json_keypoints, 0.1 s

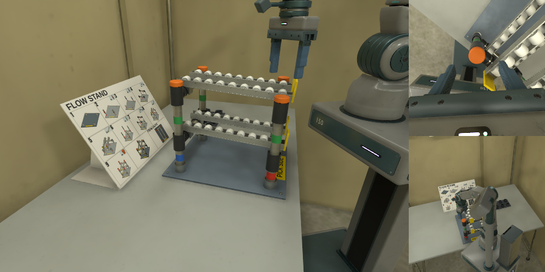R 354 -2 1113, 0 0 -100, 27 -96 0, 74. Base. Camera 680 560 1227, -19 -88 -43, -98 21 0
{"arm": {"points": [353.6, -1.9, 1233.1, 341.2, 43.3, 1113.2, 366.2, -47.0, 1113.1]}, "base": [0.0, 0.0, 0.000]}

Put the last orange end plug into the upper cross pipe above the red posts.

{"arm": {"points": [333.5, -1.7, 1276.1, 316.1, 61.0, 1156.2, 350.6, -64.0, 1156.0]}}
